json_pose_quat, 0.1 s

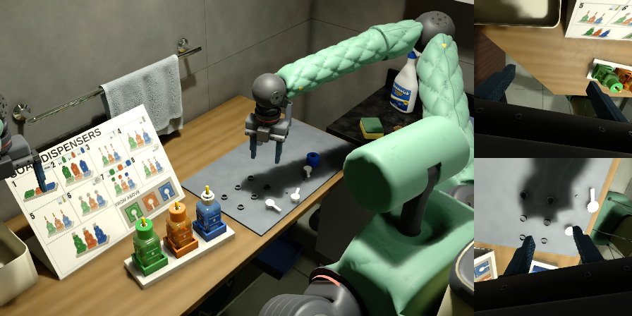R 568 -86 970, 1 1 -100, -83 -56 -1, 59. L 598 557 1137, 0 0 -100, 0 -100 0, 110. Camera -268 643 1776, 64 -48 -59, -60 -80 -1
{"right": {"position": [0.568, -0.086, 0.970], "rotation": [0.006, -0.882, 0.470, -0.004], "gripper": 0.059}, "left": {"position": [0.598, 0.557, 1.137], "rotation": [0.000, 1.000, 0.001, -0.001], "gripper": 0.110}}

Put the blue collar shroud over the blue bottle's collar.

{"right": {"position": [0.574, -0.146, 0.956], "rotation": [0.001, -0.894, 0.447, -0.003]}, "left": {"position": [0.598, 0.557, 1.138], "rotation": [-0.001, 1.000, 0.001, -0.001]}}
